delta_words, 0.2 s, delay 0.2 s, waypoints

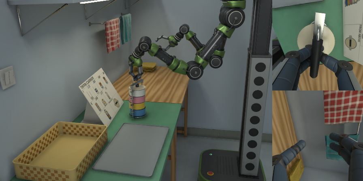R 163 426 2288, -94 23 25, -22 -97 6, 49, tips 0 -34 145, 12 33 146, -12 33 146. L -19 536 1734, 1 100 -1, -88 2 47, 0, tips 0 -2 140, 12 4 142, -12 3 142. Base. Camera 787, -1 33 94, 100 4 0

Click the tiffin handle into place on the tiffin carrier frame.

R down 1 away 1 tipaway 0 open 1t500500500i500501500m500501500 L down 4 tipaway 0t500501500i500499500m500499500 B500500500
